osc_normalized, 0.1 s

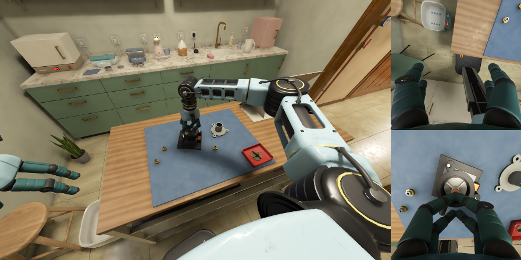R 530 -230 119, 1 -1 -100, -20 -98 0, 0, tips 19 -7 131, 19 6 131, -19 6 131, -19 -6 132. L 352 213 296, 0 0 -100, 0 -100 0, 112, tips 19 66 131, 19 -66 131, -19 -66 131, -19 66 131. Base. Head -28 47. Camera 124 -38 584, 60 -33 -73, -47 -88 0

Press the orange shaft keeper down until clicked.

[-0.001, 0.001, -0.013, 0.000, 0.000, 0.000, 1.00, 0.000, 0.007, 0.000, 0.000, -0.006, 0.000, 0.000, -0.006, 0.000, 0.000, 0.008, -0.006, 0.000, 0.000, 0.000, 0.000, 0.000, 0.000, -1.00, 0.000, 0.000, 0.000, 0.000, 0.000, 0.000, 0.000, 0.000, 0.000, 0.000, 0.000, 0.000, 0.000, 0.000, 0.000, 0.000, 0.000]
